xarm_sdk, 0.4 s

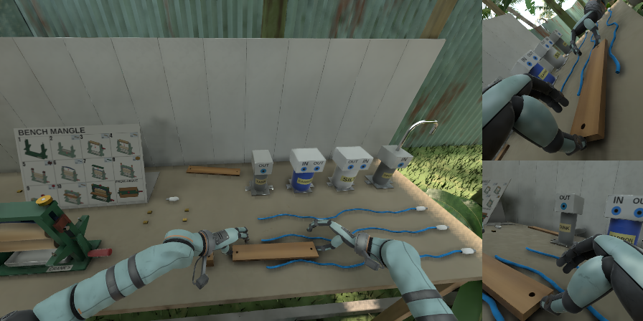R 449 -272 33, 12 75 -65, 91 18 37, 43, tips 10 10 104, 18 66 105, 3 66 105. L 441 -27 34, 20 -36 -91, -44 80 -41, 45, tips 11 -9 105, 18 -66 105, 3 -66 105. Base. Camera 133 -8 578, 81 -7 -58, -8 -100 1
right.set_servo_cartesian([449.0, -271.8, 32.7, 150.3, -41.3, 121.6])
right.set_gripper_position(458)
right.move_thumb(10.1, 9.9, 104.4)
right.move_index(17.9, 65.9, 105.2)
right.move_middle(3.3, 65.9, 105.3)
left.set_servo_cartesian([441.4, -27.4, 33.6, -155.5, 0.0, -151.2])
left.set_gripper_position(472)
left.move_thumb(11.4, -8.6, 104.5)
left.move_index(17.5, -65.6, 105.2)
left.move_middle(3.3, -66.3, 105.2)
base.move(0.0, 0.0, 0.0)

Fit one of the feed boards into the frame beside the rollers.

right.set_servo_cartesian([451.7, -263.6, 107.3, 150.0, -41.7, 120.8])
right.set_gripper_position(306)
right.move_thumb(18.1, 13.5, 104.3)
right.move_index(17.9, 66.4, 105.3)
right.move_middle(3.2, 66.0, 105.3)
left.set_servo_cartesian([448.7, -22.5, 109.9, -154.9, 0.0, -152.1])
left.set_gripper_position(307)
left.move_thumb(17.6, -19.7, 104.5)
left.move_index(17.5, -65.8, 105.2)
left.move_middle(3.3, -66.4, 105.1)
